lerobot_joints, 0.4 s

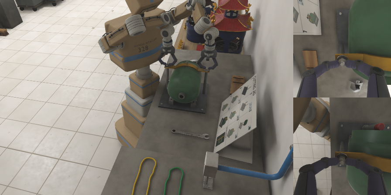R joints 130 -7 -96 102 -71 34 167, 281 -7 208, 0 -1 -100, 81 59 0, 14, tips 0 -16 129, 0 15 130. L joints 132 -5 -143 68 -48 56 -157, 484 140 209, 0 1 -100, -80 -60 0, 11, tips 0 15 130, 0 -13 131. Torso joints 456. Base. Camera 1236 -891 1066, -61 45 -65, 63 78 -6
{"right_j1.pos": 129.9, "right_j2.pos": -7.1, "right_j3.pos": -96.1, "right_j4.pos": 101.8, "right_j5.pos": -70.7, "right_j6.pos": 34.1, "right_j7.pos": 166.6, "right_grip.pos": 11, "right_thumb_x.pos": 0.0, "right_thumb_y.pos": -15.6, "right_thumb_z.pos": 129.3, "right_index_x.pos": 0.0, "right_index_y.pos": 14.6, "right_index_z.pos": 130.3, "left_j1.pos": 131.6, "left_j2.pos": -5.4, "left_j3.pos": -143.5, "left_j4.pos": 68.4, "left_j5.pos": -48.1, "left_j6.pos": 56.0, "left_j7.pos": -157.5, "left_grip.pos": 9, "left_thumb_x.pos": 0.0, "left_thumb_y.pos": 14.6, "left_thumb_z.pos": 129.7, "left_index_x.pos": 0.0, "left_index_y.pos": -13.5, "left_index_z.pos": 130.7, "t1.pos": 456.3, "forward.pos": 0.0, "left.pos": 0.0, "turn_left.pos": 0.0}

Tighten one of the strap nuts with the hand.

{"right_j1.pos": 130.7, "right_j2.pos": -6.8, "right_j3.pos": -96.9, "right_j4.pos": 102.5, "right_j5.pos": -69.2, "right_j6.pos": 34.5, "right_j7.pos": 159.3, "right_grip.pos": 0, "right_thumb_x.pos": 0.0, "right_thumb_y.pos": -15.0, "right_thumb_z.pos": 128.8, "right_index_x.pos": 0.0, "right_index_y.pos": 13.7, "right_index_z.pos": 129.8, "left_j1.pos": 130.9, "left_j2.pos": -5.3, "left_j3.pos": -142.0, "left_j4.pos": 67.5, "left_j5.pos": -50.8, "left_j6.pos": 55.6, "left_j7.pos": -151.8, "left_grip.pos": 0, "left_thumb_x.pos": 0.0, "left_thumb_y.pos": 14.2, "left_thumb_z.pos": 129.2, "left_index_x.pos": 0.0, "left_index_y.pos": -12.0, "left_index_z.pos": 129.7, "t1.pos": 456.1, "forward.pos": -0.1, "left.pos": 0.1, "turn_left.pos": 0.0}
